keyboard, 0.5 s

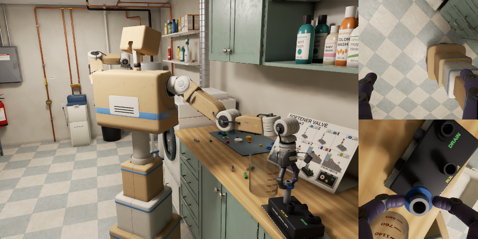R 405 523 921, 8 99 -9, -77 0 -64, 37, tips 0 -26 130, 0 27 130. L -384 366 1942, 0 100 0, 88 0 -47, 126, tips 0 75 146, 0 -74 147. Base. Camera 642, -1 26 97, 100 2 0

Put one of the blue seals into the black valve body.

R> f45 x15
